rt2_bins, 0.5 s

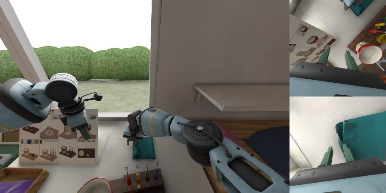R 583 81 30, 0 18 -98, -1 -98 -18, 33. L 477 245 255, 9 2 -100, -83 -55 -8, 48. Base. Head 0 29. Camera 193 0 575, 88 0 -48, 0 -100 0

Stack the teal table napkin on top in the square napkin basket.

0 128 141 130 138 127 128 179 128 128 128 128 128 128 144 128 128 128 128 128
